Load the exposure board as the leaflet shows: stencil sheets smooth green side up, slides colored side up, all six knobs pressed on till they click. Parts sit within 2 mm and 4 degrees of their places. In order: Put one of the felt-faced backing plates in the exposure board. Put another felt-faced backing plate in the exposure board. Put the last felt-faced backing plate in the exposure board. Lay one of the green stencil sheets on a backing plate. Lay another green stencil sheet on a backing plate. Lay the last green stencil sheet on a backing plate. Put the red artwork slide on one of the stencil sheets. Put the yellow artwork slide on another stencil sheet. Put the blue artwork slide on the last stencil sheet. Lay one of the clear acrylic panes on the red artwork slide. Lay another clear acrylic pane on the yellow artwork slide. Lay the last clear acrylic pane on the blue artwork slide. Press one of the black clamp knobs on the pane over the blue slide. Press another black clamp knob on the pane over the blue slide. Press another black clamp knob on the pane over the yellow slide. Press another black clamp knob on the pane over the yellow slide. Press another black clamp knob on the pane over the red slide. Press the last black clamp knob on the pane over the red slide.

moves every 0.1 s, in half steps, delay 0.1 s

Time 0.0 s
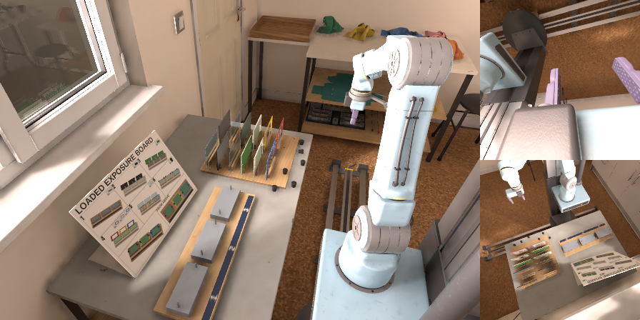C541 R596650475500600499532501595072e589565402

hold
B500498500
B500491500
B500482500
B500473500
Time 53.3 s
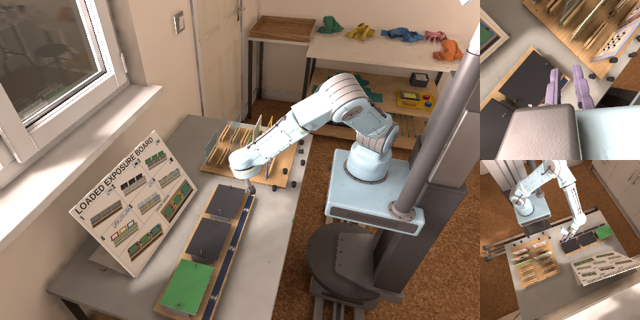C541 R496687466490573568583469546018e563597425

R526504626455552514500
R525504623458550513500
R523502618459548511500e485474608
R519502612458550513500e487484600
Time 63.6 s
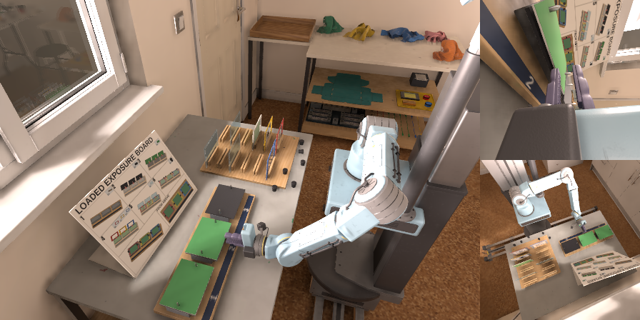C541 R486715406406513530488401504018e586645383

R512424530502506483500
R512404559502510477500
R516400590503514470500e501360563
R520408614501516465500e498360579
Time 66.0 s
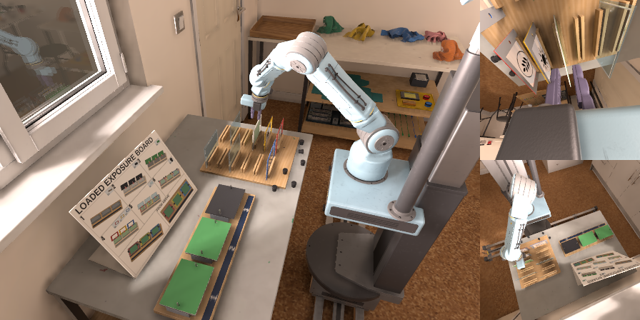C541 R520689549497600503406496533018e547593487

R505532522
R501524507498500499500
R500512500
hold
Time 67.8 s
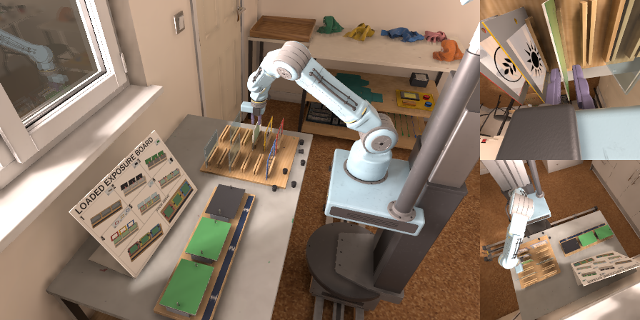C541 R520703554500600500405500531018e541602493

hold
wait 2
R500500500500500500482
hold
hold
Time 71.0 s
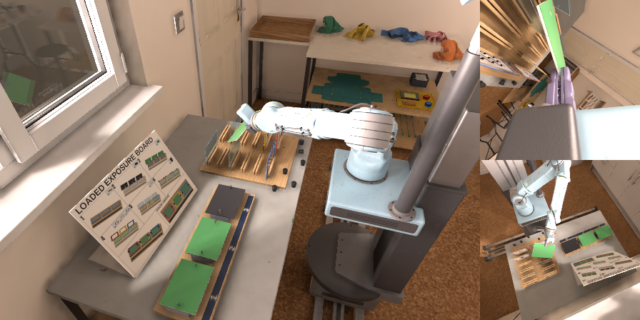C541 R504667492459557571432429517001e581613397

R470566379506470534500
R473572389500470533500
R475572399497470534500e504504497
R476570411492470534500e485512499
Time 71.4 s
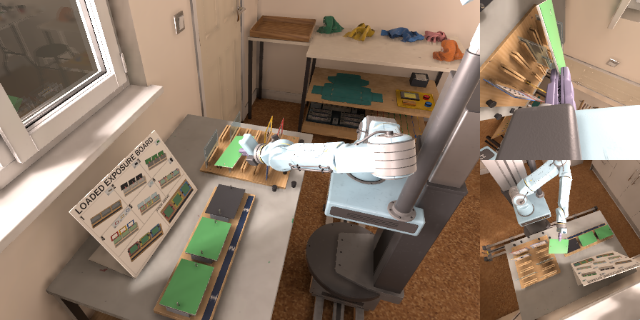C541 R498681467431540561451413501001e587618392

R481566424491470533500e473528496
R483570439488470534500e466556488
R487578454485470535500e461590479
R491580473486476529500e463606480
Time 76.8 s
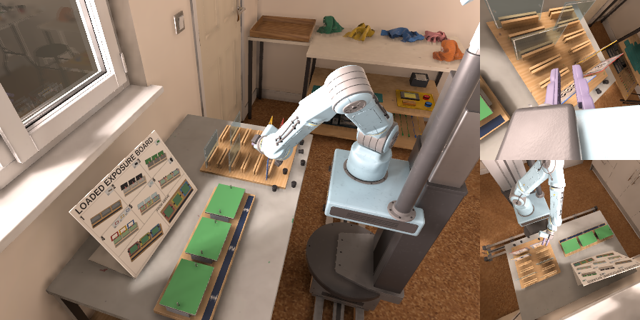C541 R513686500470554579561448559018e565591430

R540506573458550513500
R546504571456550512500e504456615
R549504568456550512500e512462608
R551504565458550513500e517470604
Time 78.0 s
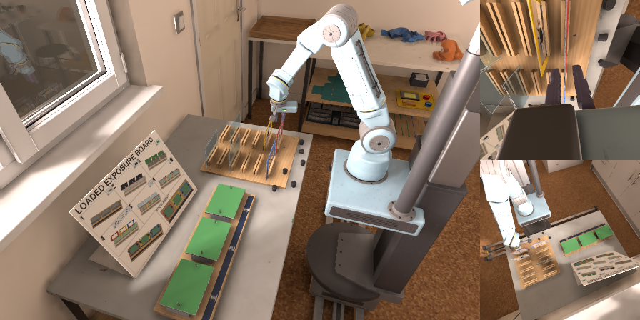C541 R542689541503599511598499481018e574575499

R512532526482518505500
R506532512492508503500
R503522504
R501512498500500500500
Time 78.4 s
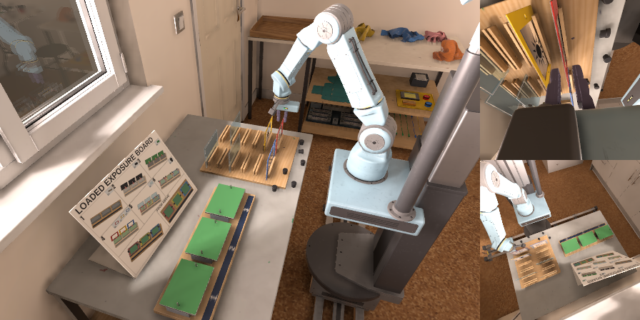C541 R544694546500600500595500469018e572578507

hold
hold
hold
hold
R500504500
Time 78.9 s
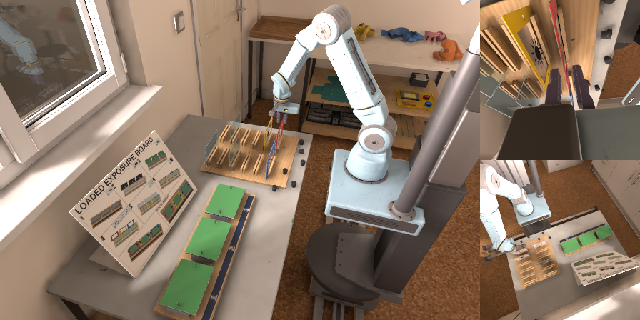C541 R544695546500600500595500469018e572578507

R500508500
R501518498
R501526498
R501530498
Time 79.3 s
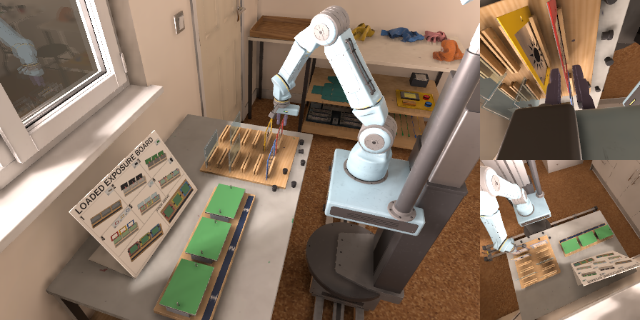C541 R544698546500600500595500469018e571579508

R501526498
R504520497
R503512499
R503504499
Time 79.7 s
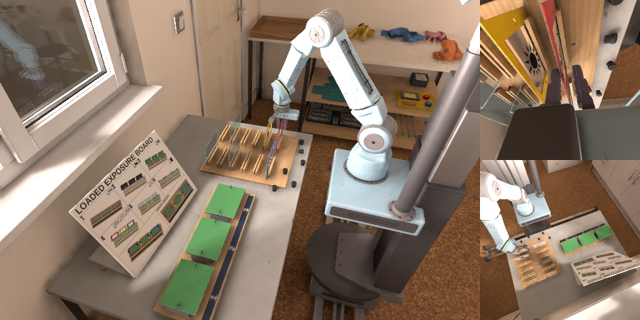C541 R545703546500600500595500469018e568582511

hold
hold
hold
R500500500500500500482
hold
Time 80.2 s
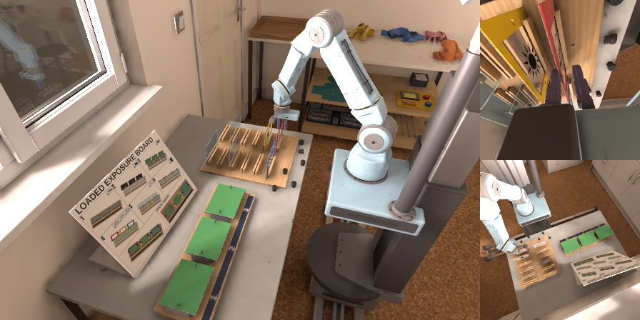C541 R545703546500600500595500469017e568582511

hold
hold
hold
hold
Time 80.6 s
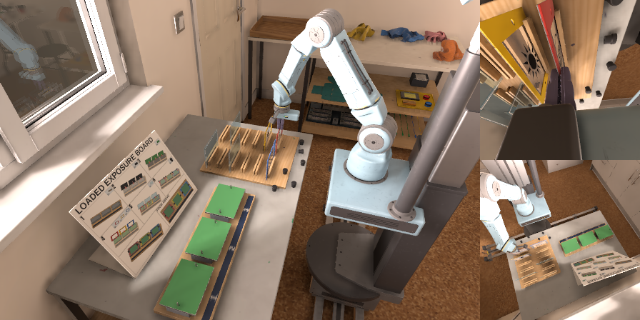C541 R545703546500600500595500469001e568582511

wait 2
R499494502
R499484502
R500458500
R500424500
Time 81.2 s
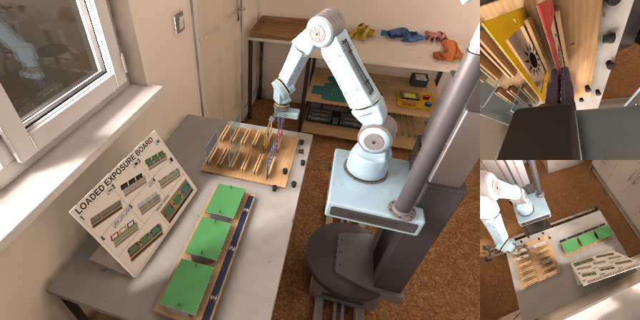C541 R545701546500600500595500469001e569581510

R499398497
R499390497
R495396491
R491406478
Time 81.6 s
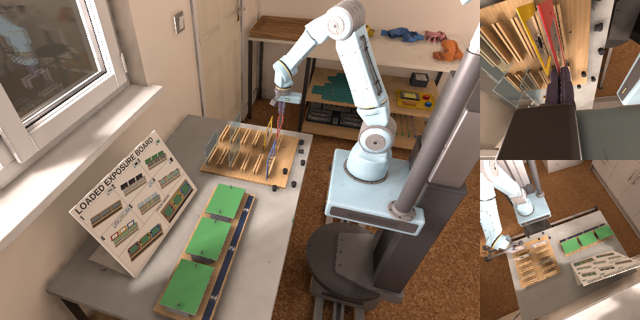C541 R545677545500600500595500469001e582570498

R481432453504494497500
R470466428509484495500
R461490406516472494500
R456498392525462494500
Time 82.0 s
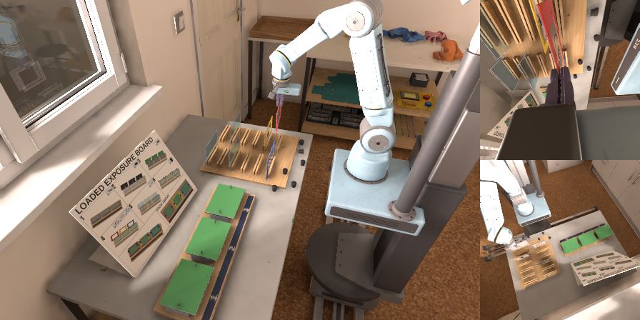C541 R540667533502600505597499477001e588567490

R453498386529454494500
R451498385532448493500
R450498387535448492500
R449498384534448494500
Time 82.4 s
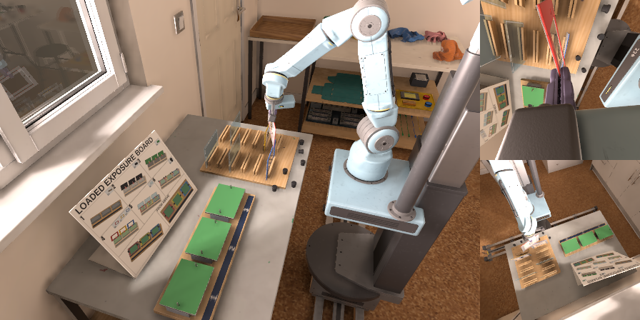C541 R528667506500595532598494517001e589566475

R451498385534450494500
R451498385538450496500
R447498384539450497500
R446496385538450496500
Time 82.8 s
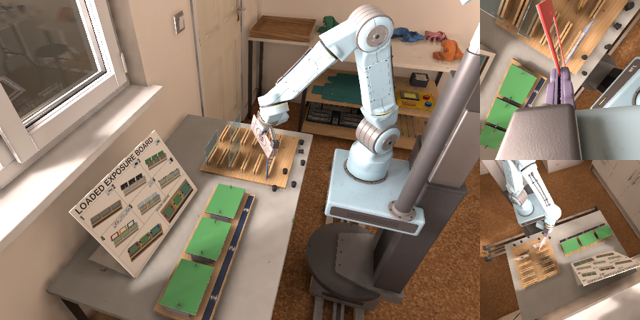C541 R517666481487583554585481549001e584569461

R448496386538452496500
R448496386539452497500
R446496381541450498500
R446496381541452498500
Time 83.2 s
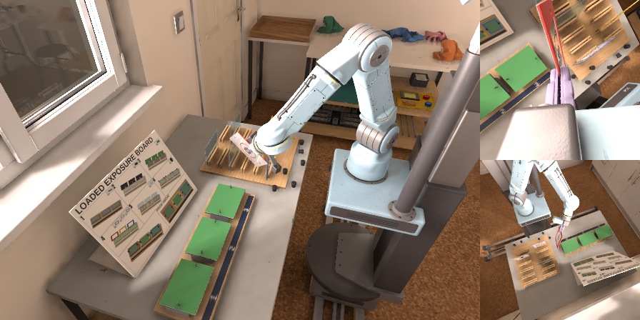C541 R507665459470568567565464566001e579574448

R446494381543454498500
R447496384544456497500
R449500384544456497500
R446508381545456495500
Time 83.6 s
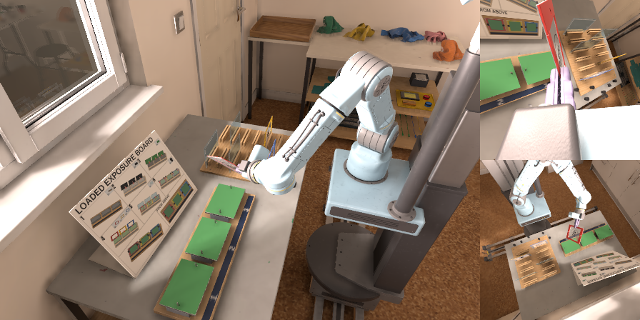C541 R494664430444544570536437568001e575588425

R448524382545456495500
R447548379546456493500
R447566379546458493500
R447582379546458491500
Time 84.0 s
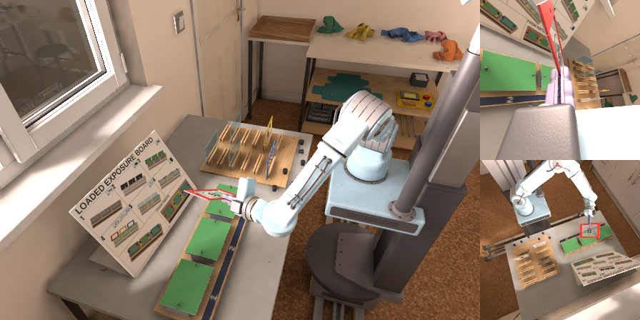C541 R484671407427527563515417554001e573601411

R449588380545458490500
R448592377545458489500
R452590388543460490500
R458592402537464491500
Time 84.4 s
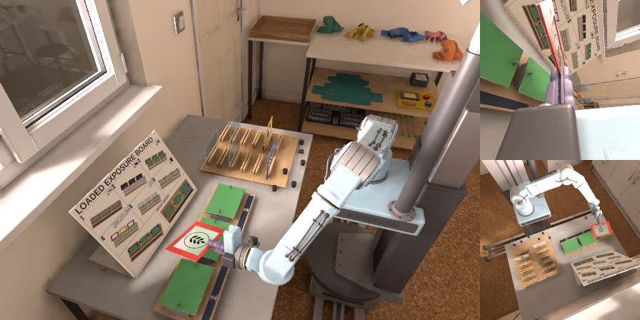C541 R471693377411514542494402520001e568634394

R467586426529474492500
R479572456516484494500
R487552481508490497500
R494530495
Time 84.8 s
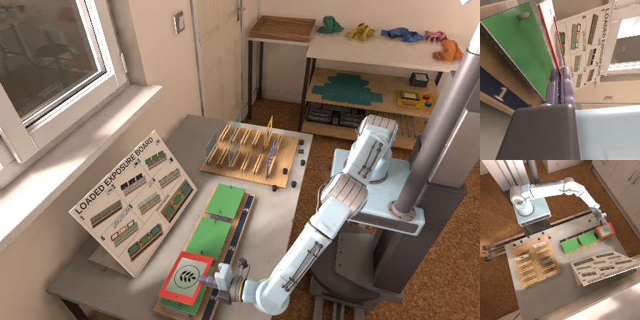C541 R467707366406513532488401505001e566651392

R497512501
hold
hold
hold
hold
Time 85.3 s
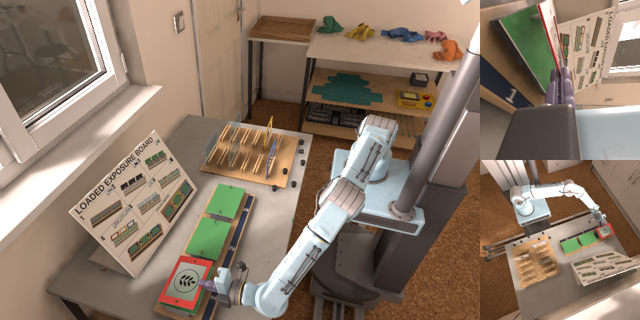C541 R466710366406513531488401504001e565655392

hold
R499500502
R499502502
R501508503
R501514503
R500516500
R500516500
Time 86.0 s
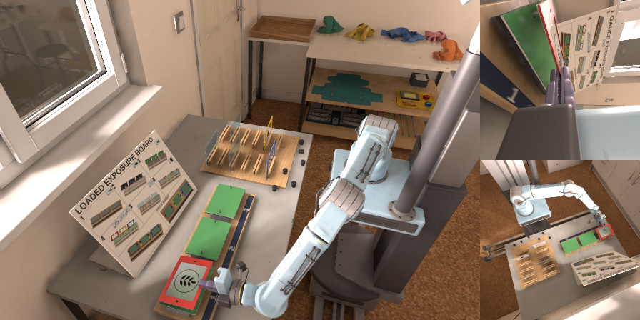C541 R466712366406513531488401504001e565656392

R500514500
hold
hold
hold
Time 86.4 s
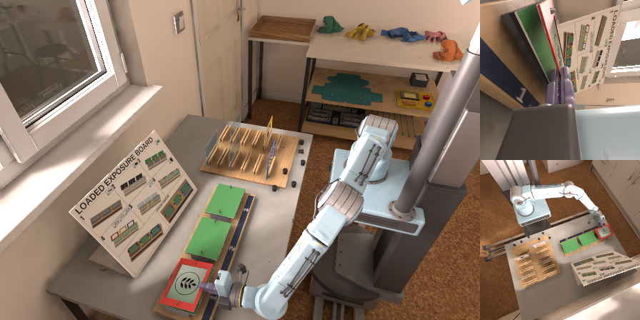C541 R467714366406513531488401504001e565658392

hold
R500500500500500500512
hold
hold
hold
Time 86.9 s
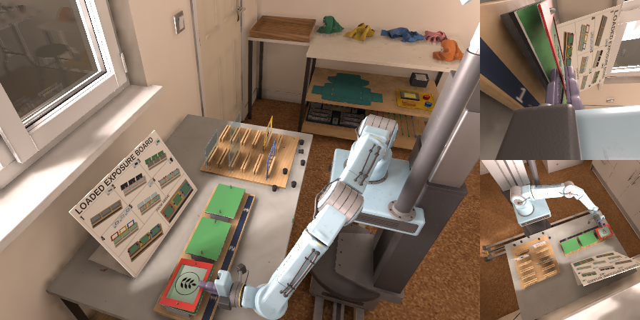C541 R466714366406513531488401504018e565658392

hold
hold
R505500498
R518500495
R529500492
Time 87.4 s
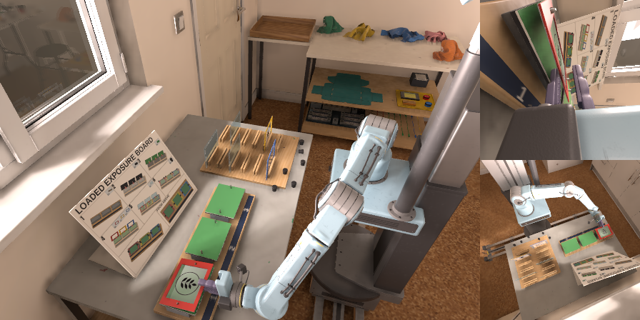C541 R468714366406513531488401504018e566657391

R531498491e512484493
R530492492498502499500e510480494
R523466502496508500500
R517436515490516502500
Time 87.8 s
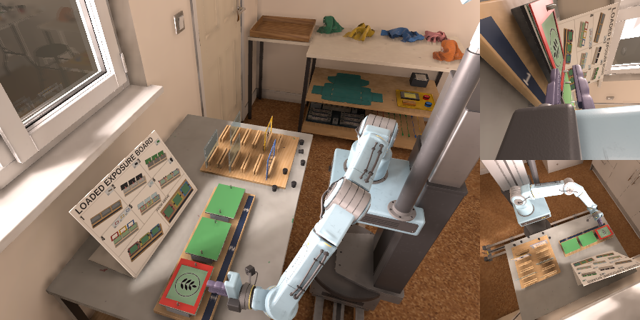C541 R474711364406513533488401506018e569652390

R515406547482528505500
R519396576476538508500
R527402604472546511500
R534420623472550511500
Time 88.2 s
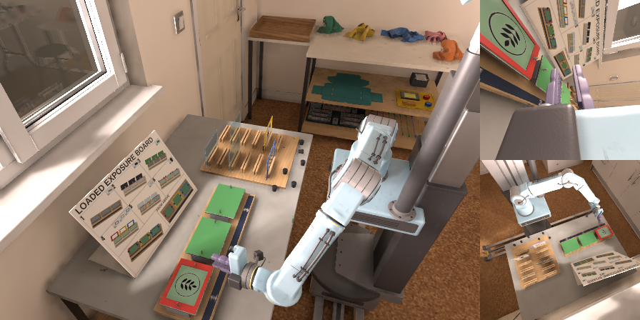C541 R479691379417515553498403524018e571632393

R538450634472552513500
R539480635471550515500
R540498637468552516500
R540502637468552516500
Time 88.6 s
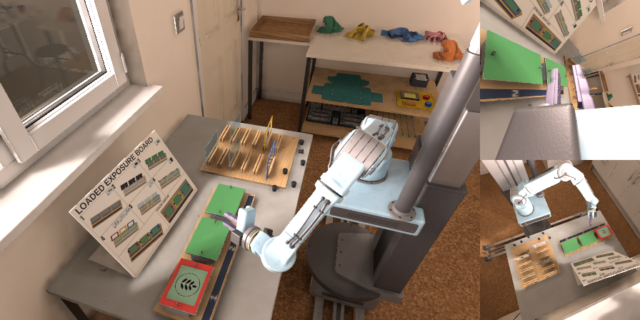C541 R488684408439522576521412542018e570617401

R540504633470550517500
R539504635470550517500e468446567
R539506632467548517500
R539506630467546517500
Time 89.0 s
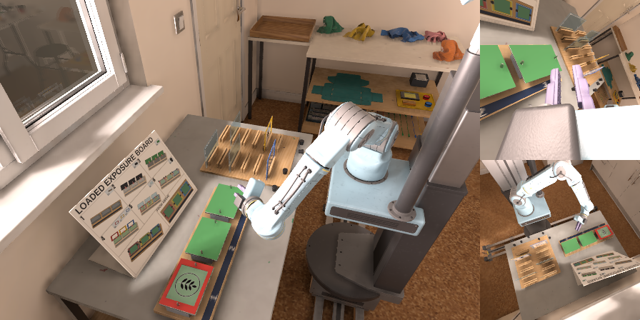C541 R497685437465535587548427549018e564605415

R540504628467546517500
R540506628466546519500
R540506628466546519500
R539504626464544518500
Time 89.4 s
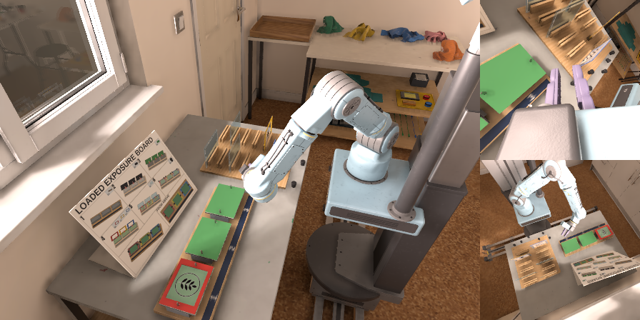C541 R506686464488553584573448544018e560593433

R538504623464544520500
R538506623464542520500
R537506620463540518500
R537504622460542518500
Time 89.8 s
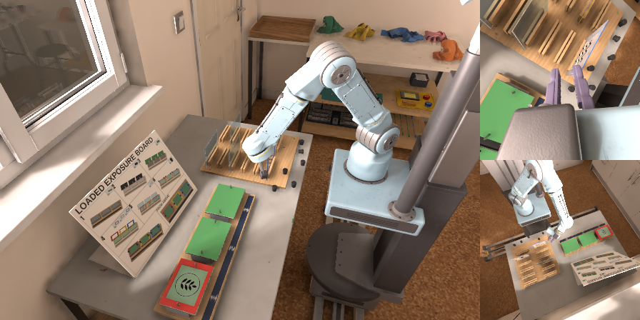C541 R514687491503574567591471528018e561583455

R534502618462540519500
R534502618463538518500e522474597
R534502618461538517500e519482585
R533502616461538517500e515490583
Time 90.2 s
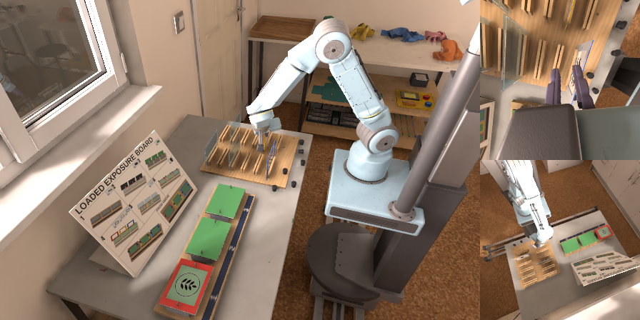C541 R521688514508589545599487508018e564578472

R531502615461536517500e514496591
R530502612462536515500e513504597
R529504601464532514500e510510594
R525510587468528511500e509516591
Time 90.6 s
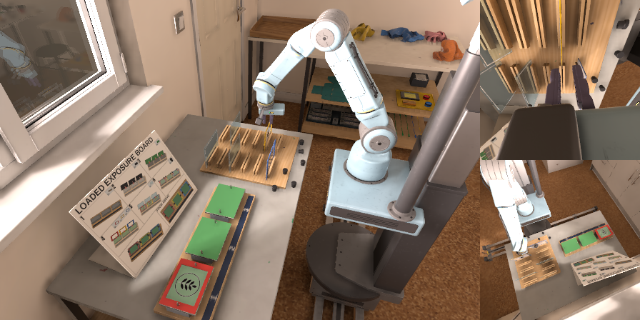C541 R529689541504599513598499479018e567578496

R517522561476520508500
R509534537484512506500
R504530515
R502520505
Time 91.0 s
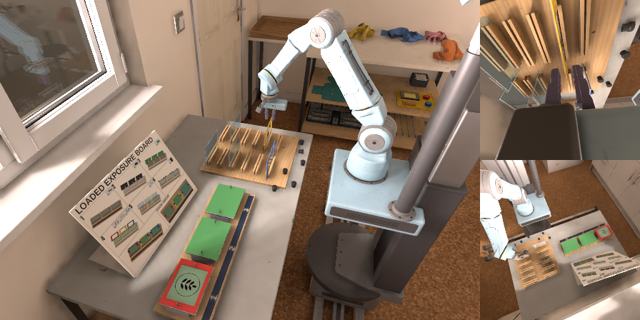C541 R531694550500600500595500469018e567582509

R500508500500502500500
hold
hold
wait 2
R500504500
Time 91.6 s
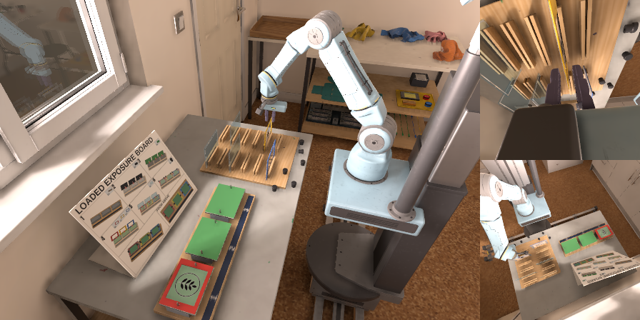C541 R531695550500600499595500469018e566583510

R501510498
R503518499
R503526499
R500530500
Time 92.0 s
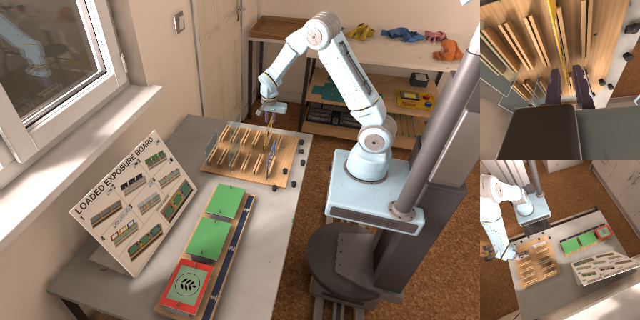C541 R532697550500600500595500469018e566584510

R501528498
R503520499
R503510499
R503504499
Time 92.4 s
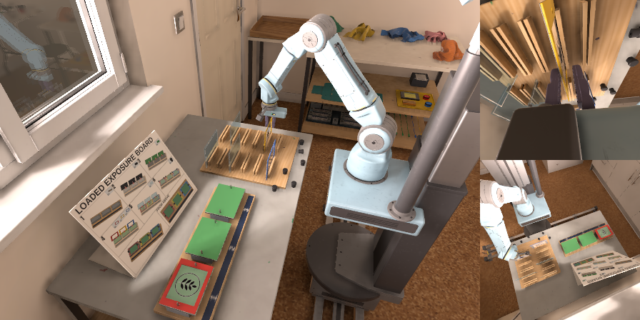C541 R532703550500600499595500469018e563586513

hold
R500500500
hold
R500500500500500500482
hold
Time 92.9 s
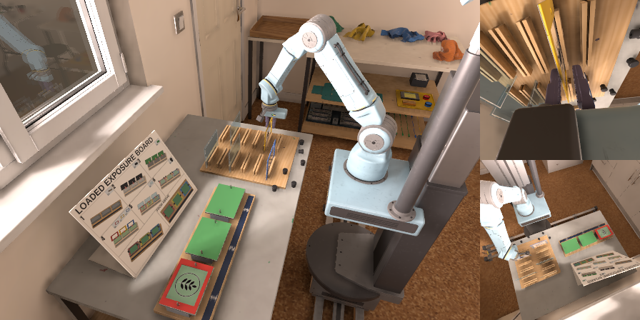C541 R532704550500600500595500469018e563587513

hold
hold
hold
hold
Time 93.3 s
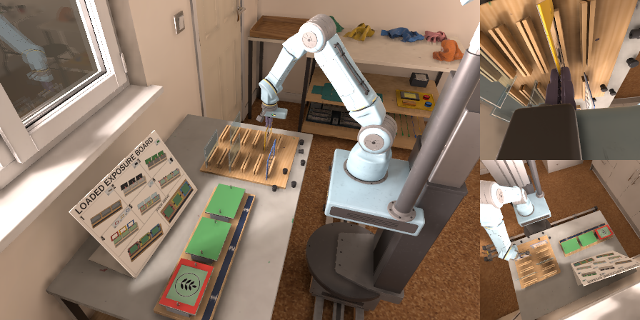C541 R532704550500600500595500469002e563587513

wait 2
R500498500
R500488500503496499500
R499474497504492500500
R494442484510482498500
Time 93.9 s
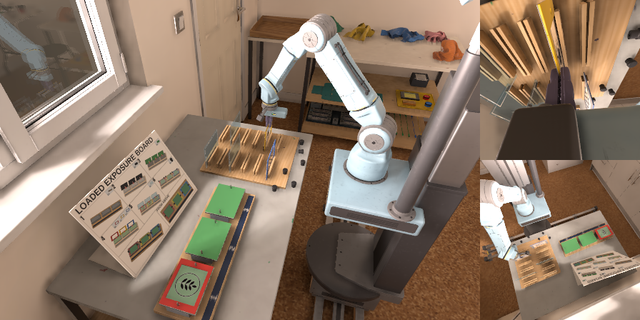C541 R532701550500600501596500471002e564585511

R488410470518470495500
R480394444526458492500
R476398426529454492500
R468418409532452493500e552458412
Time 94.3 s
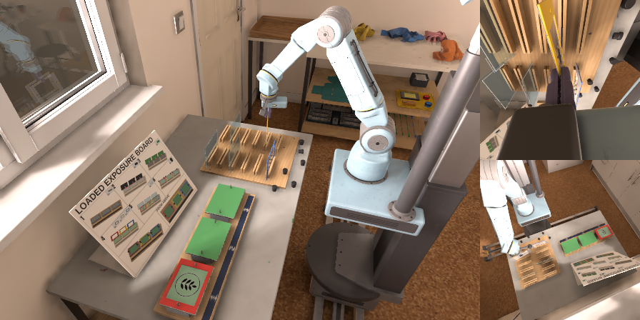C541 R529683541502599516600499494001e570577497

R465440397535450492500e550468433
R461464392537448493500e532480442
R459484396536450495500e511494441
R458494393535450497500
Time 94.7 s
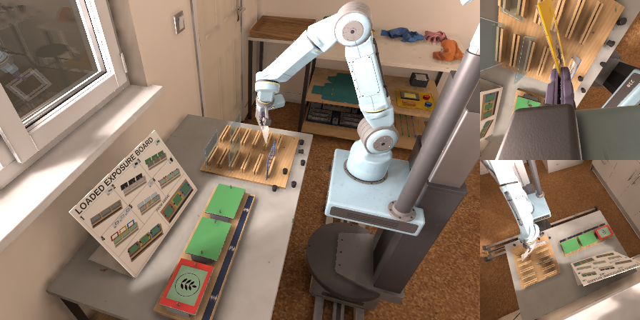C541 R520671517495590543593489534001e580569477

R458496389538450496500
R460498390539450497500
R457498386541448498500
R456496383542450496500
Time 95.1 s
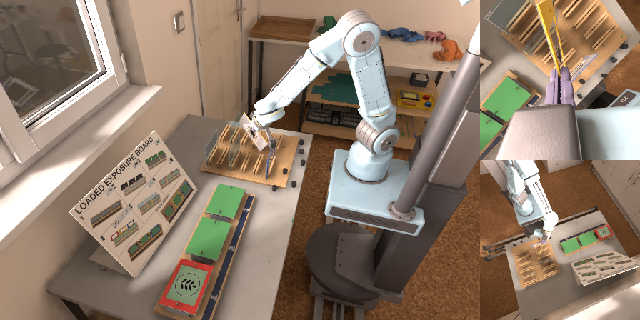C541 R511671492476575562574472561001e578572461

R456494383542450496500
R456494383544450497500
R456494379546450498500
R454496378546452496500
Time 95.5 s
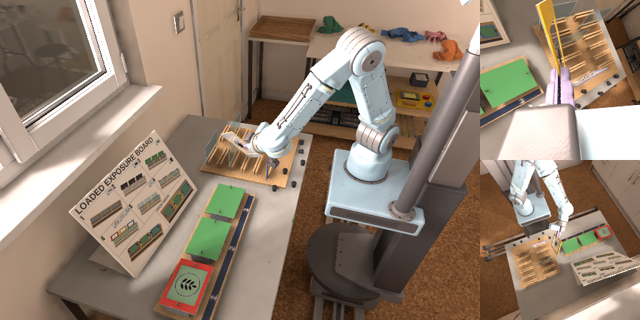C541 R503669470456556570551451571001e576576447

R455498381546454496500
R455508381546454496500
R455524376549454495500e499568395
R456544374550454493500e498584393
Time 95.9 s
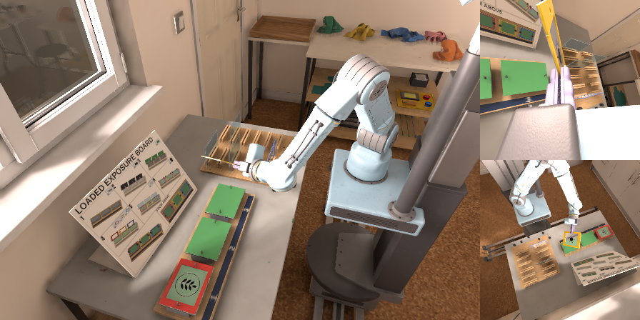C541 R491671441431532565521423560001e574590423

R457566373551454491500e493598399
R460582385549454490500e491606409
R465588399547456489500
R473592418545458489500
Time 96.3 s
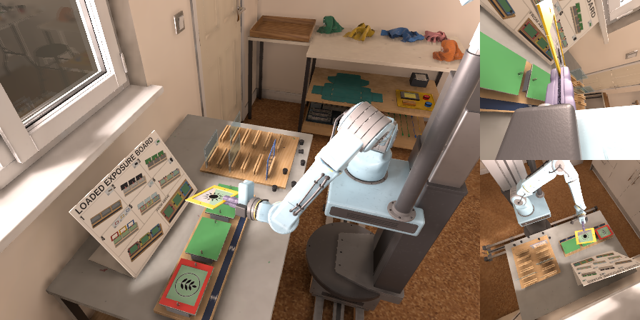C541 R483687415414516547499405531001e573612403

R480592448541464489500
R490588475531472491500
R495576493520482494500
R496552503511492496500
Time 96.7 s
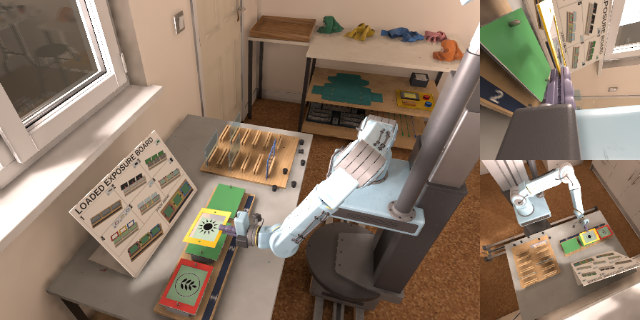C541 R480705407406513532489401506001e571629395

R500530504
R501514503
hold
hold
